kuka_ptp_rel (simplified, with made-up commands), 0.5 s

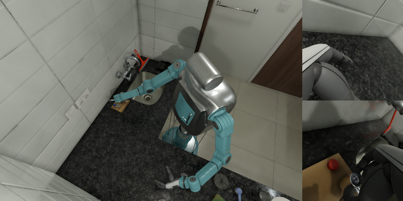R joints 48 13 3 30 -27 -91 115, 473 -465 25, 0 -1 -100, -56 -83 1, 11, tips 17 27 106, 18 62 107, 6 44 73. L joints -5 27 17 101 74 -59 37, 443 308 162, 23 -89 -39, -88 -36 31, 96, tips 15 12 123, 21 -106 124, 4 -106 125. Torso joints 450. Base. Camera 586 450 1368, -23 -50 -84, -91 41 0

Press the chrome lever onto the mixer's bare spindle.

R: PTP_REL {A1 -2.52, A2 0.23, A3 0.45, A4 7.95, A5 0.41, A6 -4.62, A7 -3.00}
R: GRIP(0.0)
R: SET_thumb({thumb_x 1.0, thumb_y 10.4, thumb_z -6.0})
R: SET_index({index_x 1.7, index_y -9.7, index_z -6.6})
R: SET_middle({middle_x 0.0, middle_y 0.1, middle_z -3.7})
L: PTP_REL {A1 -0.05, A2 0.00, A3 0.04, A4 0.02, A5 0.05, A6 0.00, A7 -0.04}
